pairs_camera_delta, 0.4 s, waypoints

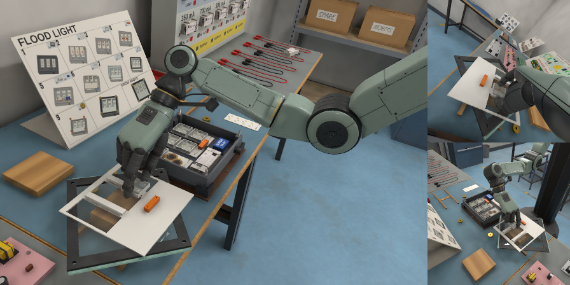R -154 76 758, -15 85 50, -55 35 -76, 6, tips 21 60 145, 29 116 150, 7 53 89, -14 49 80. Base. Camera 576, 13 -81 -57

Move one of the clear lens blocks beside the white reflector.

position x=+0 y=+0 z=+0 rotation rx=+0.0 ry=+0.0 rz=+0.1 grip=+21 thumb thumb_x=-1 thumb_y=-23 thumb_z=+7 index index_x=+0 index_y=+2 index_z=+0 middle middle_x=+0 middle_y=+0 middle_z=+0 ring ring_x=+0 ring_y=+0 ring_z=+0 | base forward=+0 left=+0 turn_left=+0.0
